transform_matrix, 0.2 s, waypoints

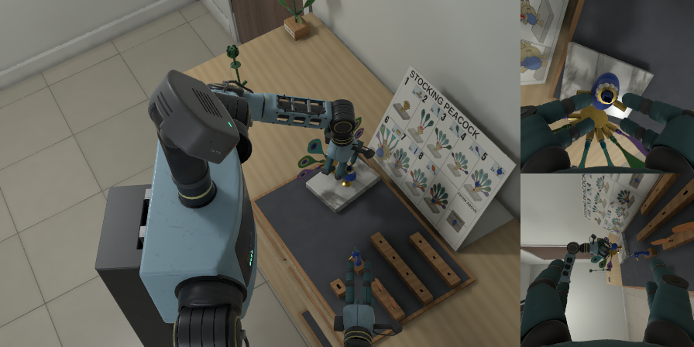R 327 61 216, 11 97 -20, 4 -21 -98, 112, tips 19 -66 131, 19 66 131, -19 66 131, -19 -66 131. L 303 489 101, -3 4 -100, -51 -86 -2, 32, tips 19 24 109, 19 -24 109, -19 -24 109, -19 24 109. Base. Camera 310 -729 1669, -12 61 -78, 99 2 -14
right matrix: 0.993 0.040 0.109 0.327 -0.099 -0.209 0.973 0.061 0.062 -0.977 -0.203 0.216; gripper: 0.112; thumb: 0.019 -0.066 0.131; index: 0.019 0.066 0.131; middle: -0.019 0.066 0.131; ring: -0.019 -0.066 0.131
left matrix: 0.858 -0.513 -0.029 0.303 -0.512 -0.858 0.042 0.489 -0.046 -0.021 -0.999 0.101; gripper: 0.032; thumb: 0.019 0.024 0.109; index: 0.019 -0.024 0.109; middle: -0.019 -0.024 0.109; ring: -0.019 0.024 0.109
base: 0.000 0.000 0.000

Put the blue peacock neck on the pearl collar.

right matrix: 0.993 0.040 0.109 0.327 -0.099 -0.209 0.973 0.061 0.062 -0.977 -0.204 0.216
left matrix: 0.844 -0.536 -0.029 0.307 -0.534 -0.844 0.042 0.485 -0.046 -0.020 -0.999 0.122; middle: -0.019 -0.023 0.109
